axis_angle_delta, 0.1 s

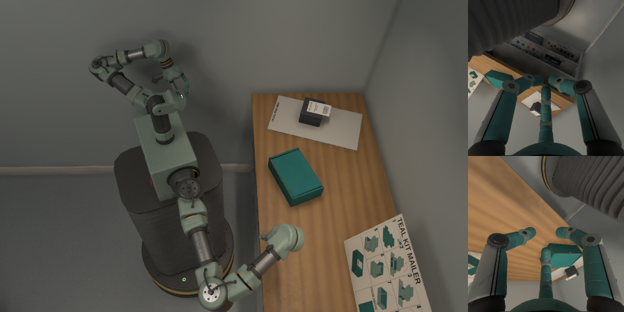R 281 -442 1051, 4 34 -94, 9 93 35, 38, tips 0 -27 147, 24 13 147, -23 13 147. L 182 387 1064, 22 -41 -88, -42 78 -47, 11, tips 0 13 147, 12 -7 146, -12 -7 146. Base. Camera -47 -875 2356, 21 53 -82, 93 -36 0

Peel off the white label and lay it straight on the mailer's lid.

right position: 0.1 0.1 0.0; rotation: -1.00 -0.04 -0.04 0.1; thumb: 0.0 -0.1 0.0; index: 0.0 0.0 0.0; middle: 0.0 0.0 0.0
left position: 0.1 0.1 -0.1; rotation: -0.99 0.11 -0.08 0.1; gripper: 1.2; thumb: 0.0 0.0 0.0; index: 0.0 0.0 0.0; middle: 0.0 0.0 0.0
base: 3.2 2.0 7.0
